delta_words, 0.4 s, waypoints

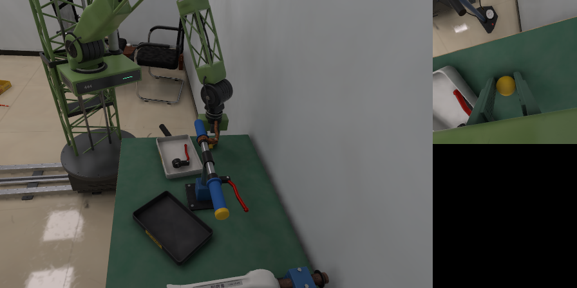R 55 686 839, 0 100 0, 98 0 20, 36. Camera 694, 8 63 77, 99 -12 0

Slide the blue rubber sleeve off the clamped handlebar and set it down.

R up 6 tipaway 0 open 18
